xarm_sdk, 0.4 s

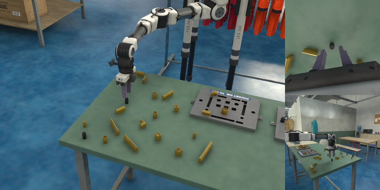R 860 -297 60, -1 0 -100, -99 11 1, 37. Base. Camera 2035 154 927, -78 -25 -57, -31 95 1
arm.set_servo_cartesian([860.2, -296.8, 60.3, 179.6, 0.2, -96.4])
arm.set_gripper_position(284)
base.move(0.0, 0.0, 0.0)

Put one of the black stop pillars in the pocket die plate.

arm.set_servo_cartesian([860.9, -297.9, 54.5, 179.7, -0.1, -96.3])
base.move(0.0, 0.1, 0.0)
